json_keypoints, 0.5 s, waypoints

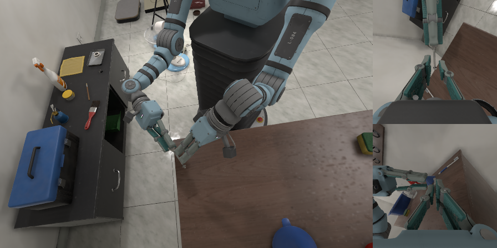R 567 81 123, 29 95 -16, 55 -30 -78, 4. L 560 148 146, 53 -34 -77, -77 18 -61, 18. Camera 663 315 661, -29 -38 -88, -62 77 -13
{"right": {"points": [532.4, -32.7, 141.9, 560.2, 84.2, 132.3, 573.3, 77.2, 113.9]}, "left": {"points": [496.2, 188.5, 239.5, 545.3, 151.2, 134.8, 574.9, 144.2, 158.2]}}

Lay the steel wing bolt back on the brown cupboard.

{"right": {"points": [533.0, -32.3, 142.6, 563.5, 83.7, 130.9, 574.4, 77.5, 115.3]}, "left": {"points": [514.8, 171.7, 216.2, 565.2, 137.0, 111.1, 595.1, 131.1, 134.5]}}
